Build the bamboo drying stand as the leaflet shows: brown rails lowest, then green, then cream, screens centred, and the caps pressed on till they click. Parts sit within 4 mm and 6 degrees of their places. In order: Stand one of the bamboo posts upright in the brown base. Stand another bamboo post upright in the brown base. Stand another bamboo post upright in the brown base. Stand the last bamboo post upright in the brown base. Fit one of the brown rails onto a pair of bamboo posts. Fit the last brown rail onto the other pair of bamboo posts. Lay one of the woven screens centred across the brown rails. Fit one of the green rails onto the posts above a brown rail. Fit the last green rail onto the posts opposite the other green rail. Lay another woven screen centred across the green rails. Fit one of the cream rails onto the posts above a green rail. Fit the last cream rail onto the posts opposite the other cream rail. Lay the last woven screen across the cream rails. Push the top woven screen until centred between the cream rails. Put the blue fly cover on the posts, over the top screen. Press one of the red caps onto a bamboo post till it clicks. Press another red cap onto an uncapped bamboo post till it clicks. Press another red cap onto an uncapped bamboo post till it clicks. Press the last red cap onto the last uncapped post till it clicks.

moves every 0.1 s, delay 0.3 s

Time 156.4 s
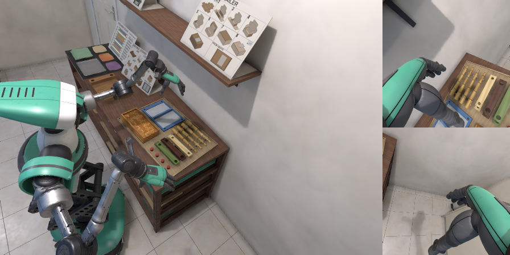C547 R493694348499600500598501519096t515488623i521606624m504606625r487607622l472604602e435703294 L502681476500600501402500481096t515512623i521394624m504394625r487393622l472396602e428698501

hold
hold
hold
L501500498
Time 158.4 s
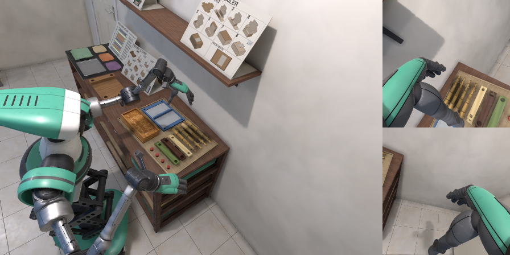C547 R505701351503599514595493530096t515488623i521606624m504606625r487607622l472604602e441707282 L511681462500600501401500485096t515512623i521394624m504394625r487393622l472396602e442699486

R503518557521488495500e505519508
R500513548520490496500e503517507
R498510538517492497500e502515506
R497507527513495498500e501511505
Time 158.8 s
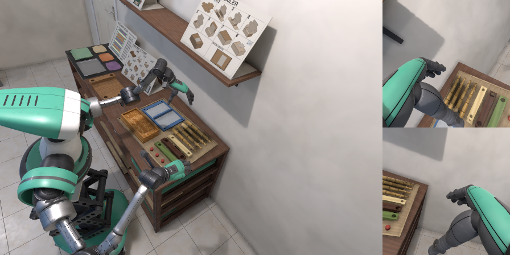C547 R510710379504591541585475546096t515488623i521606624m504606625r487607622l472604602e444714287 L511681462500600501401500485096t515512623i521394624m504394625r487393622l472396602e442699486

R497504516509497499500e500507502
R498501507
hold
hold
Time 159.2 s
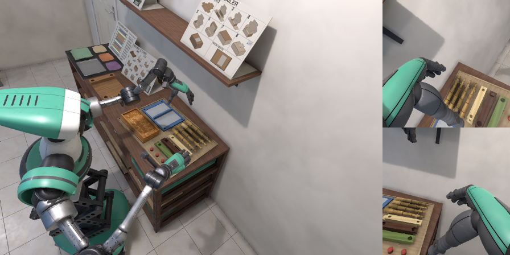C547 R509715397501578562578460548096t515488623i521606624m504606625r487607622l472604602e446719290 L511680462500600500401500485096t515512623i521394624m504394625r487393622l472396602e442698486

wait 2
L502503502500499500500
L508513506499495499500
L516528513499490499500
L523545520498486498500
